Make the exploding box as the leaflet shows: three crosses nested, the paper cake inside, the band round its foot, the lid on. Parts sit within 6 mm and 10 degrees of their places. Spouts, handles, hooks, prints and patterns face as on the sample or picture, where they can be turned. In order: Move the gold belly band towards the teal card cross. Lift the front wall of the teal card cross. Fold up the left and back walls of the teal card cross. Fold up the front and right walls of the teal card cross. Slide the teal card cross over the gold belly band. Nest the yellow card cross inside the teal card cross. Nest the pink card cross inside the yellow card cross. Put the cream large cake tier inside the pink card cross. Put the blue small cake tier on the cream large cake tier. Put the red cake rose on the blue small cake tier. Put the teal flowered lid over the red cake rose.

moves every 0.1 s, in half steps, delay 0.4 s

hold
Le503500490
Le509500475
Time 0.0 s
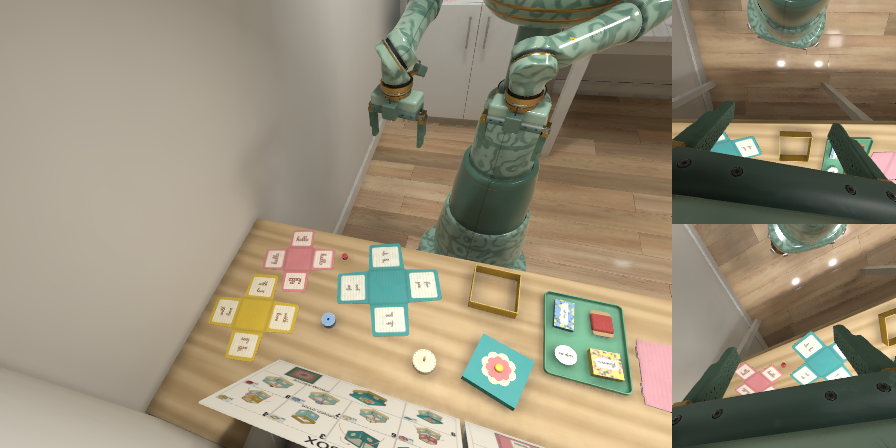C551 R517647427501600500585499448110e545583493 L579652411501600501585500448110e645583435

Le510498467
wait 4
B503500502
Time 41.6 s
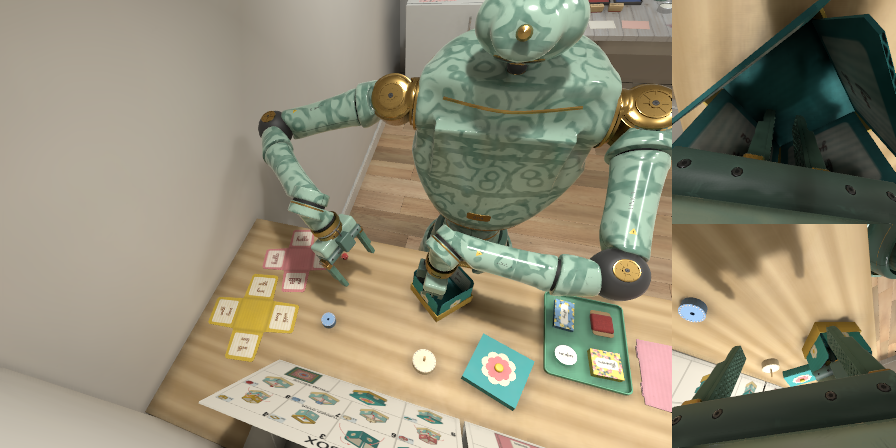C551 R483688360537590479568489573096e439638441 L530714355490599504467500406022e603654328

R424514498516530510500
R424514498516532510500
R424514498516532510500
R424514498516530510500
R423512497516530510500
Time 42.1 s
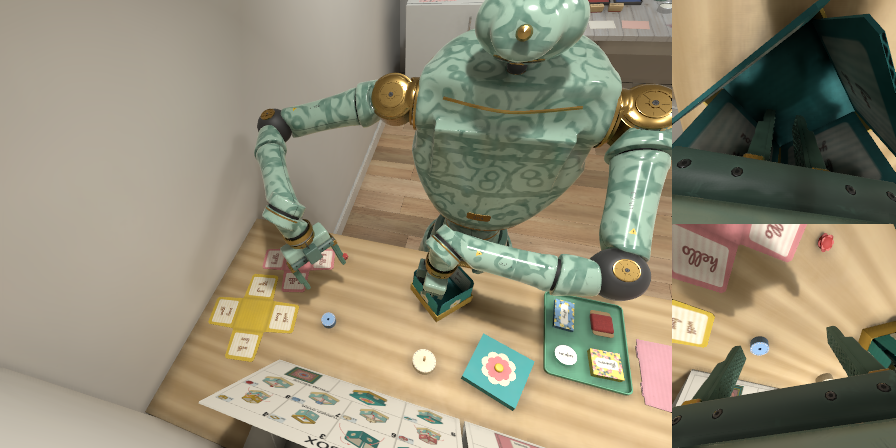C551 R462692359523596484587487548096e439637440 L530714355490599504467500406022e603654328

R424512498516532510500
R424512498517532512500
R424514498517532512500
R424512498516530510500
R429512500515528508500
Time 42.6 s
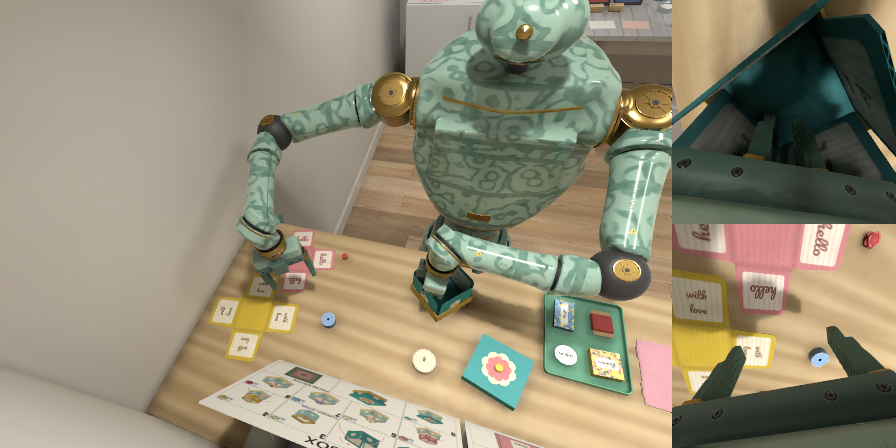C551 R441696358512599494598490518096e439639434 L530714355490599504467500406022e603654328

R445510500511524508500
R462506498508516507500
R480502500504508505500
hold
hold
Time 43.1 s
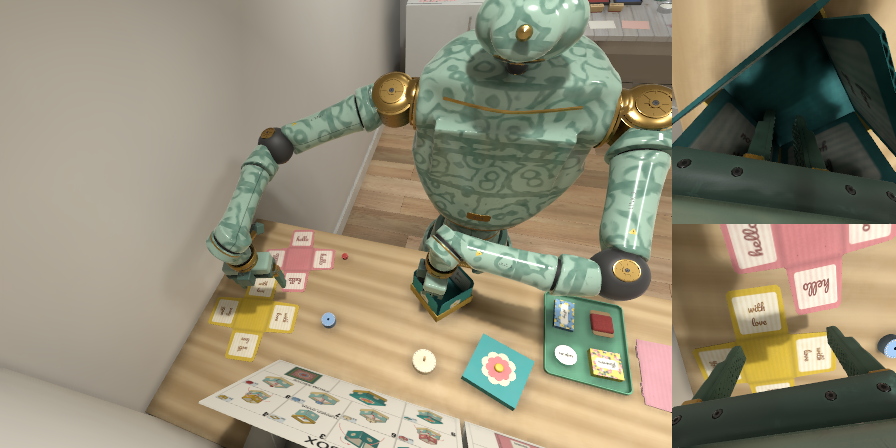C551 R421699358504600507599497489096e440642424 L530714355490599504467500406022e603654328

hold
L501476502
L501442502
L500410500
L504396498
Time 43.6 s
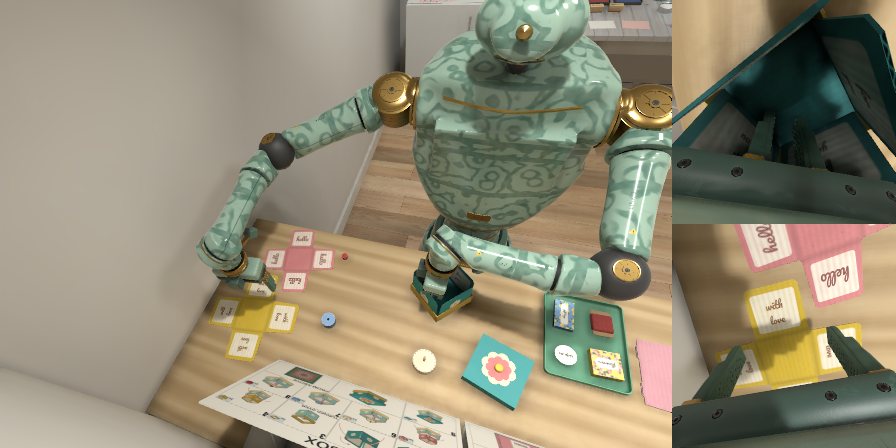C551 R417700358501600509599500483096e441642422 L530714355490599504467500406022e603654328

L517402481501500502500e518440478
L534420460502500504500
R502500499 L552446438503500507500
L565466423504500509500
L570478418504500509500
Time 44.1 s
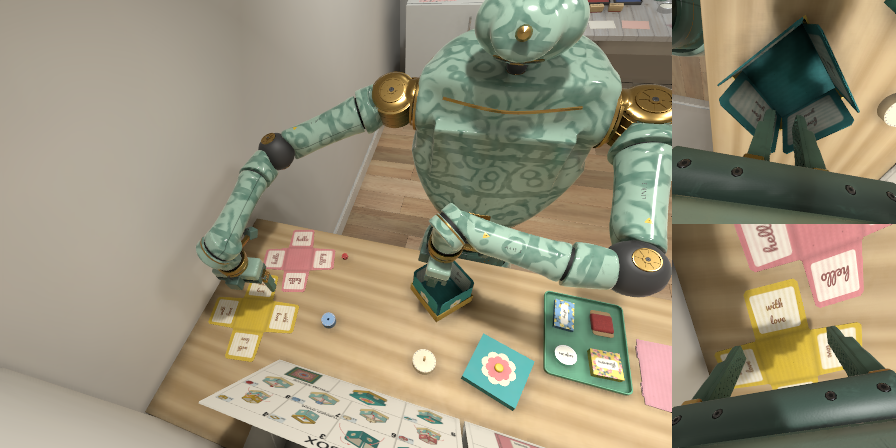C551 R417700358501600509599500483096e441642422 L531692353489599504467500406022e604639323

L569482416502500510500
L569484416502500510500
L569482416503500507500
L568482419503500507500e578510511
L565482423502500510500
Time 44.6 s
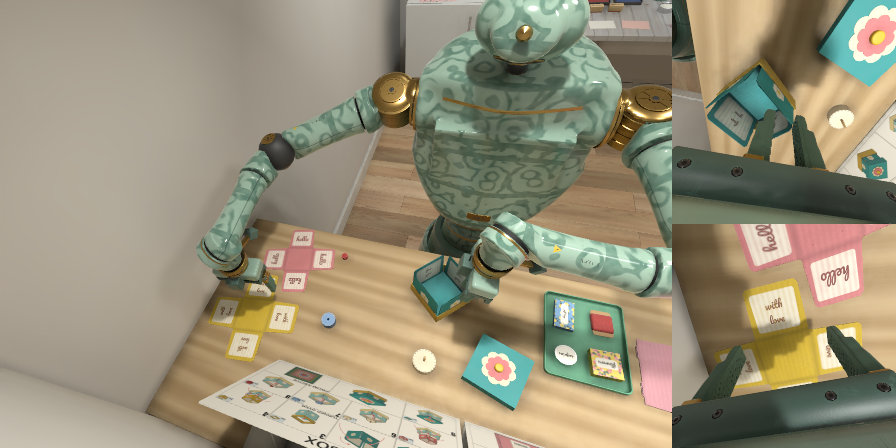C551 R417700358501600509599500483096e441642422 L547682333480598507467500406022e629637318

L552488438502500508500
L535490457
L517494481
L504498494500498500500
hold
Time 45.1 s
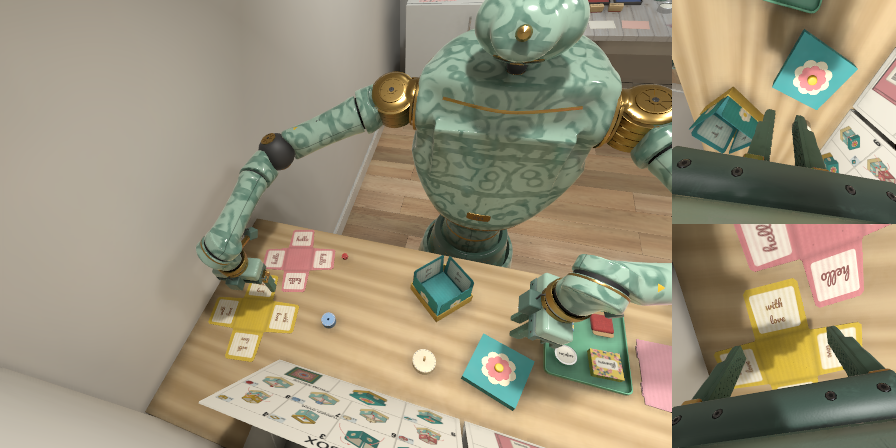C551 R417700358501600509599500483096e441642422 L565678312472595510467500406022e649639321

hold
hold
hold
hold
L499498503
hold
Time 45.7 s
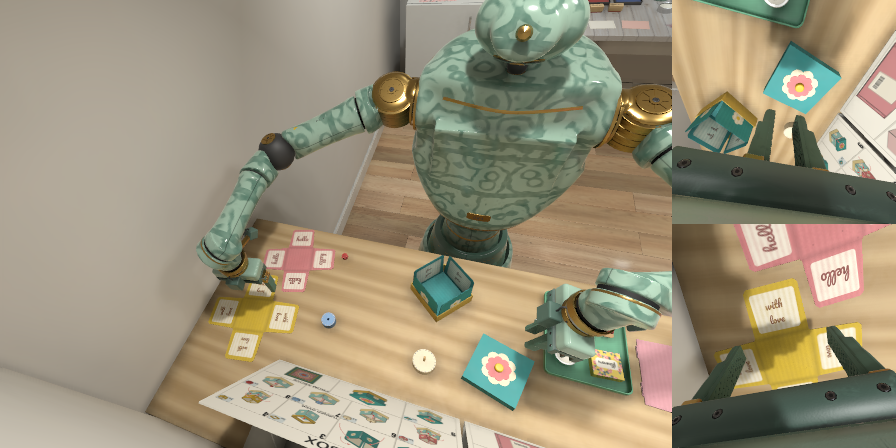C551 R417700358501600509599500483096e441642422 L567677309472595510467500405022e651639321

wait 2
R497514504510500498500
R494530507521500497500
R493538508524500495500
R493540508522500496500
R496538506514500498500
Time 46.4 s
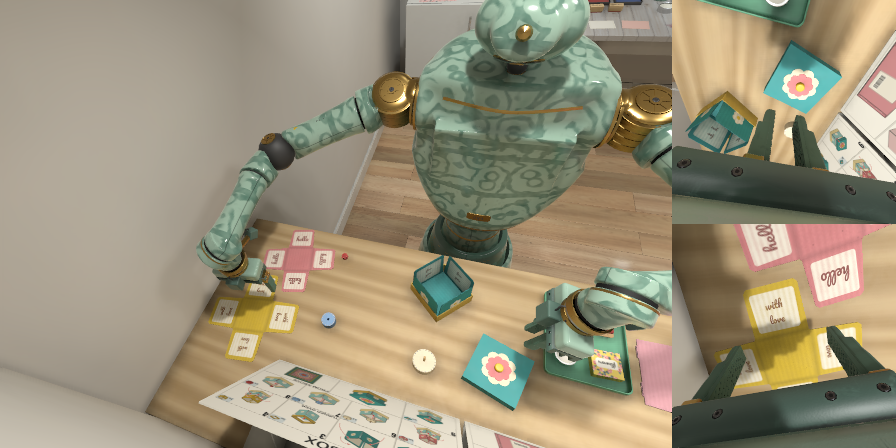C551 R417701359502599512599500483096e441642420 L566677310472595510467500405022e651638321

R500534504507500501500
R499528503503500501500
R500522500
R500512500
L501500502
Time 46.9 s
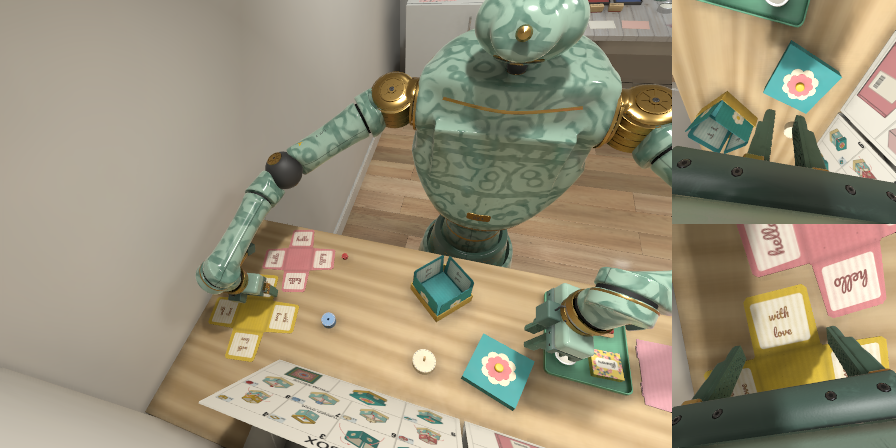C551 R416712360505596528599500483096e446647408 L566677309472595510467500405022e651638321

hold
hold
R501506502500500500482
hold
hold
hold
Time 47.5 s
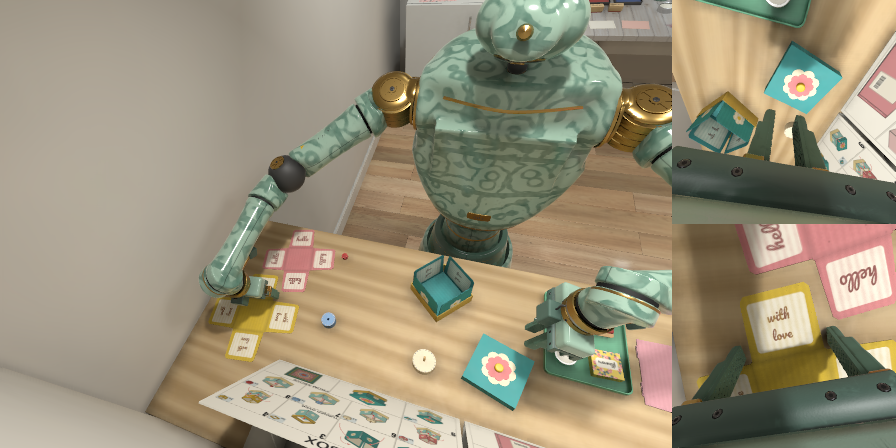C551 R415714360505596528599499483096e447648407 L567677310472595510467500405022e651639321

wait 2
R505484502
R514462507
R535448519
R560446529
R581450530
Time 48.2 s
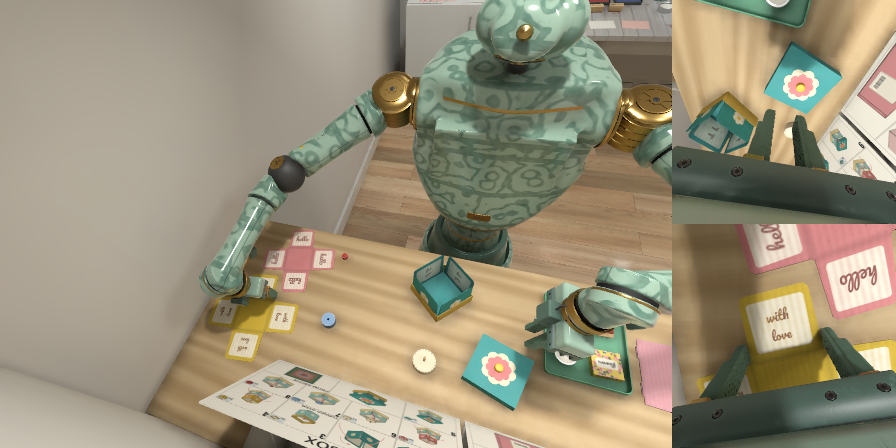C551 R416714360505596528599499483084e446648408 L567677310472595510467500405022e651639321

R594456522
R602464514
R603470507
R606472503501498497500
R605472501
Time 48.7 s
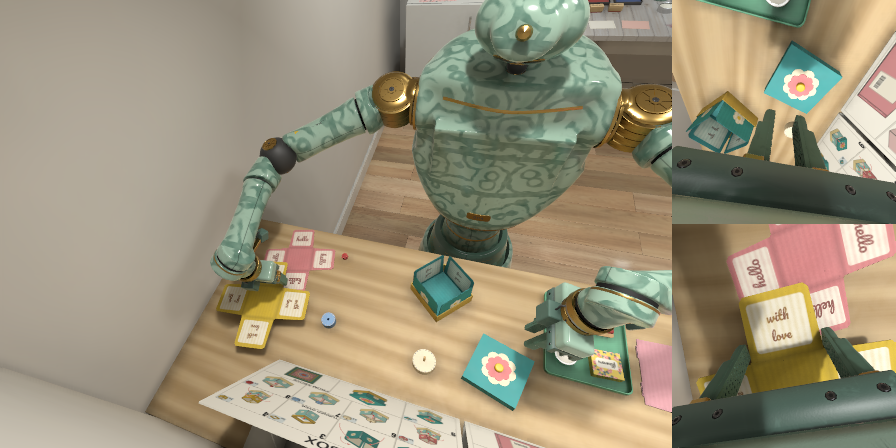C551 R430701366504596528599501484084e440641423 L567677310472595510467500405022e651639321

R606472499501494497500
R605472497501486497500
R603474493501480497500
R604476490501476497500
R606478490500474500500
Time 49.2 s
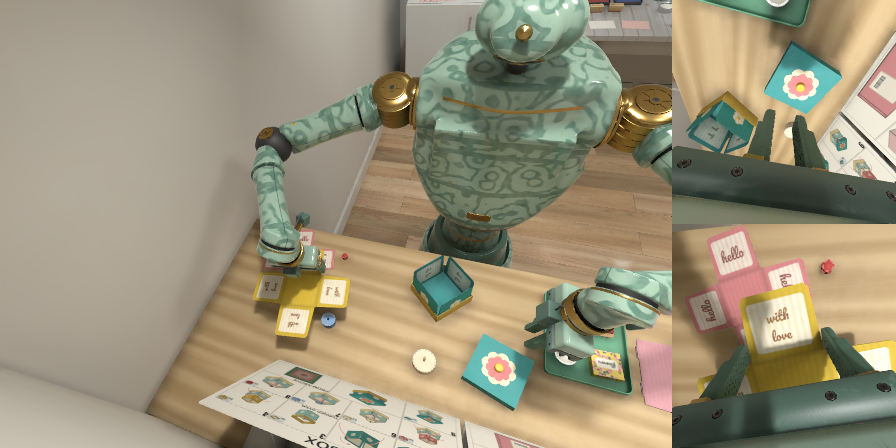C551 R457693367504596528599500485084e440637422 L567677310472595510467500405022e651638321

R604480490500472500500
R605486492499470498500
R605494497501470497500
R604500499502470499500
R605504501500470500500e555514421
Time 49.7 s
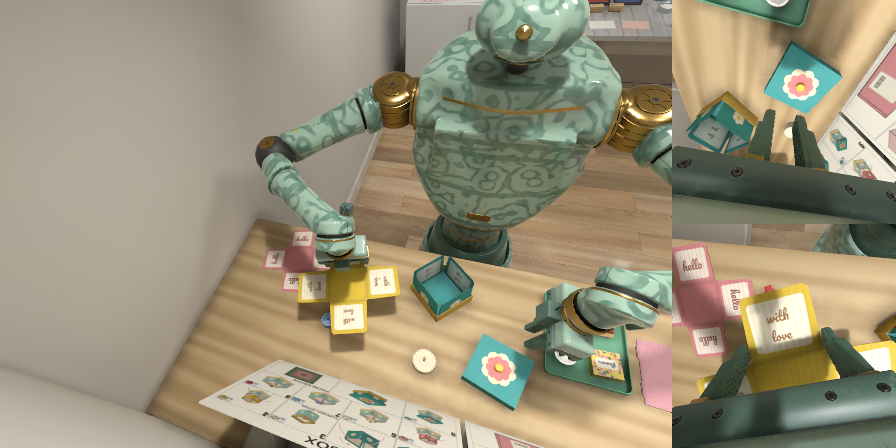C551 R485687365498596529600500506084e444636406 L567677310472595510467500405022e651638321

R603506502499472498500e562520426
R597508503499472498500
R579508502499478498500
R556504502499484498500
R528502502
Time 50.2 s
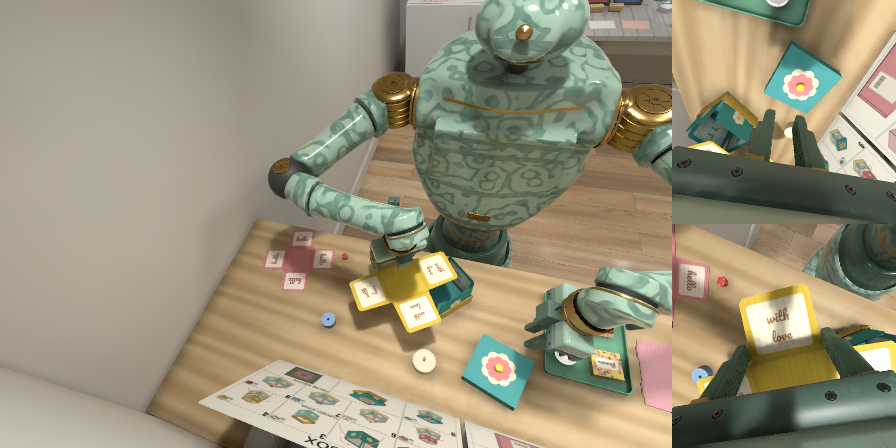C551 R513686364490596528594500534084e458637384 L567677310472595510467500405022e651638321

hold
hold
R500498500
R501500502
R502508504
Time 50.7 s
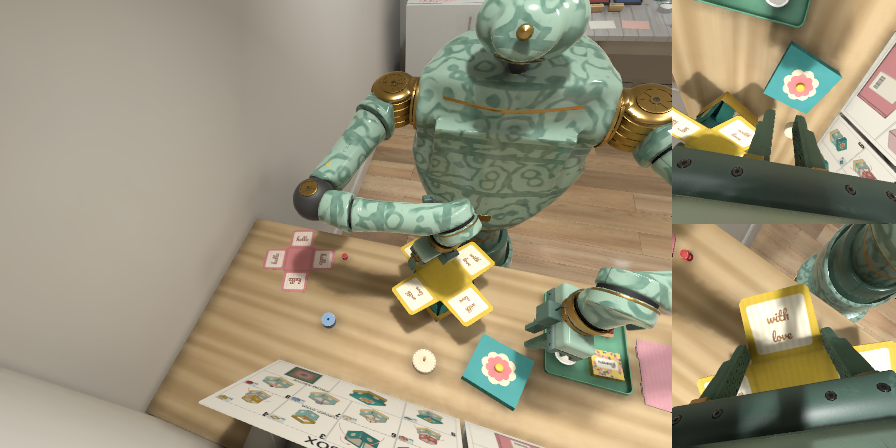C551 R529688365486596525588500548084e467638376 L567677310472595510467500405022e651638321

R503516505
R503518505
R502516504
R501510502
hold
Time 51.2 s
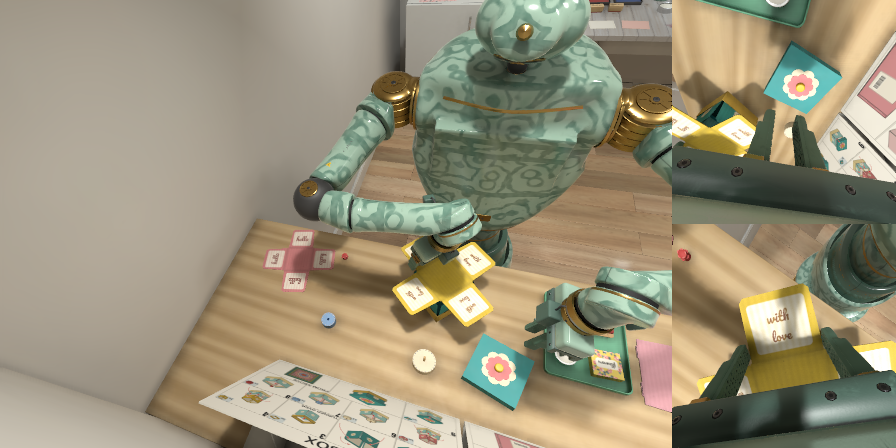C551 R529689365486596526588500548084e468640376 L567677310472595510467500405022e651638321

hold
hold
hold
hold
R498498501
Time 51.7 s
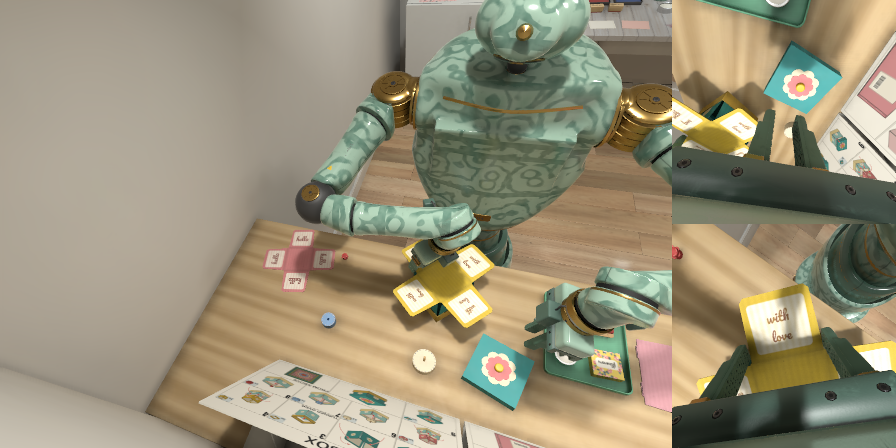C551 R529692366487596526588500548084e468642376 L567677310472595510467500405022e651638321

Re498506501
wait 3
R501498502500502500512
hold
R501500502
hold
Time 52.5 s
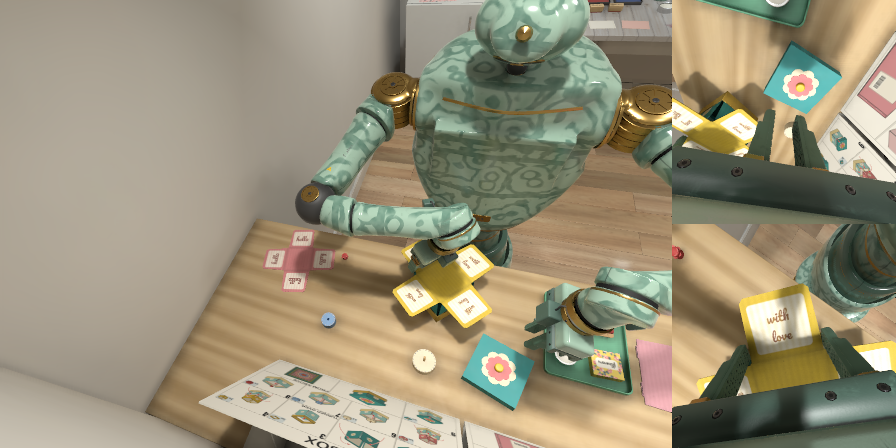C551 R529692366487596525588500548084e468642376 L567677310472595510467500405022e651639321

hold
hold
R500488500498498501500
R501478497
R509480487491500495500
R518488472482500491460
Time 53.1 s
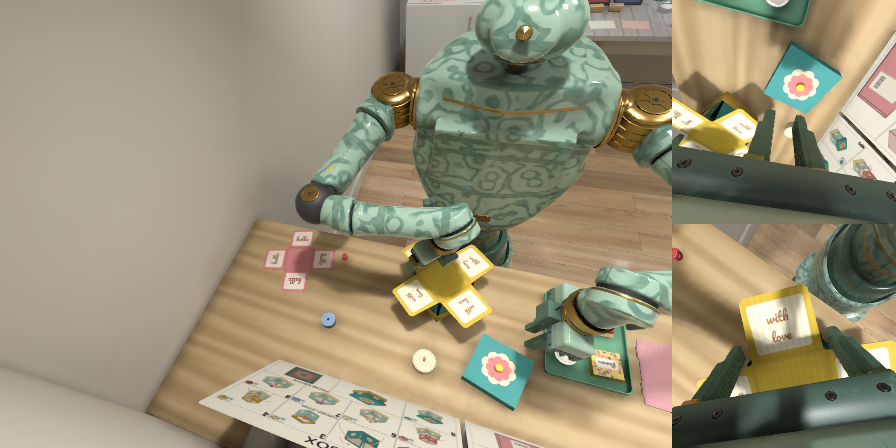C551 R529692366487596526588500547096e468642376 L567677310472595510467500405022e651639321

R522494458474500488460
R526500452471500485460e505542511
R524506458473500486468
R516510468480500490500
R509514482488500494500
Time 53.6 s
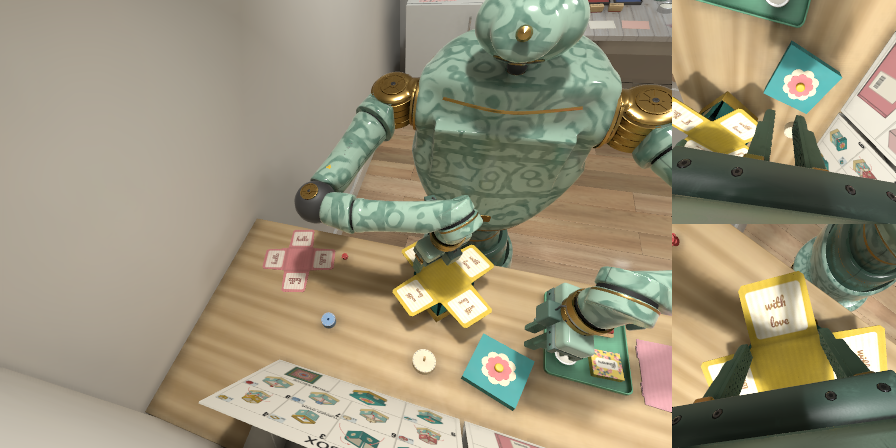C551 R532688360492599514588501548056e468642376 L567677310472595510467500405022e651639321

R505518496
R501522502
R499526503
R498528501
R498540501e506540517
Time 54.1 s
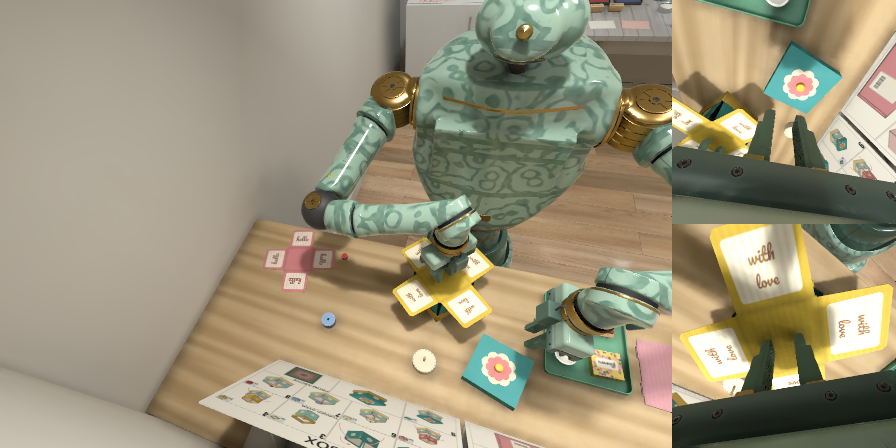C551 R536691353500600499588500547024e469651378 L567677310472595510467500405022e651638321

R498566501e510562526
R498578501e512568534
R499570503e512558534
R501558502
R501540502
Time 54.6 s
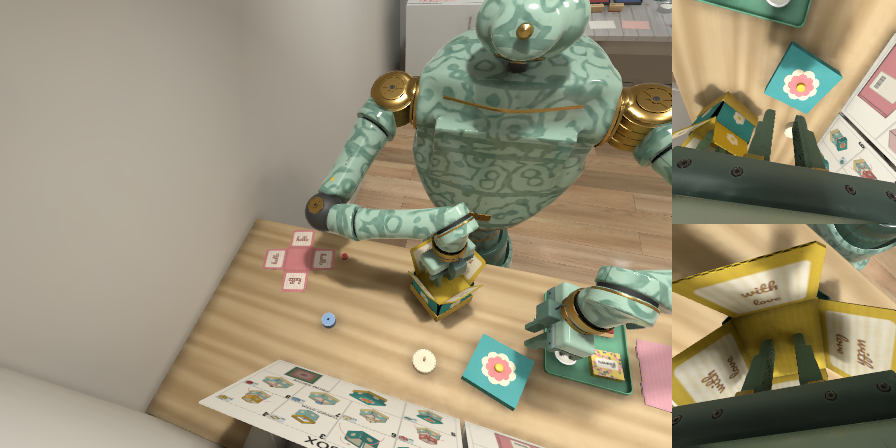C551 R536700352500600499588500547024e470660382 L567678310472595510467500405022e651639321

R501524502
hold
hold
hold
R501478502
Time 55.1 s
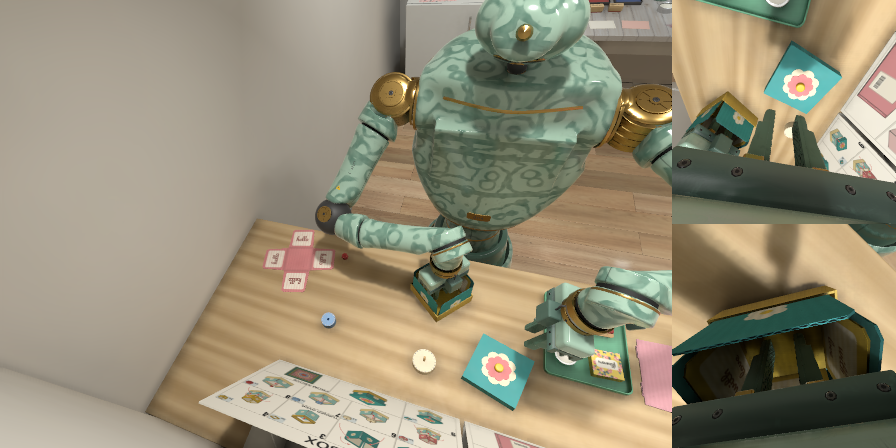C551 R536714353500600499588500547024e473670388 L567677310472595510467500405022e651638321

R500444500
R500412500
R497400504e482422462
R477406511502504499500e469426481
R455424521502510499500e452434507
